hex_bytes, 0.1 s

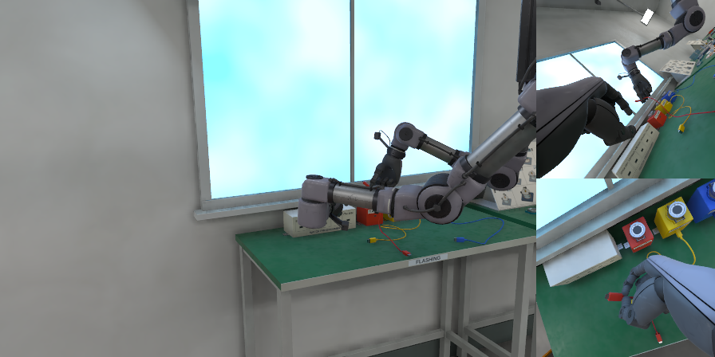R 334 384 1576, -68 58 -45, 22 74 63, 0, tips 15 39 109, 21 52 110, 5 44 65, -12 42 59, -27 39 53. L 204 382 1355, 23 60 77, -45 76 -46, 9, tips 15 -29 124, 22 -63 126, 5 -43 74, -11 -40 66, -27 -38 60. Base. Camera 555, -1 21 98, 100 4 0

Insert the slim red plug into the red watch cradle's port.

7EB8747C37DF8478D9FFF800800800800800800800800800800800800800800800800800800800800800E78800800800800800800800800800800800800800800800800800800
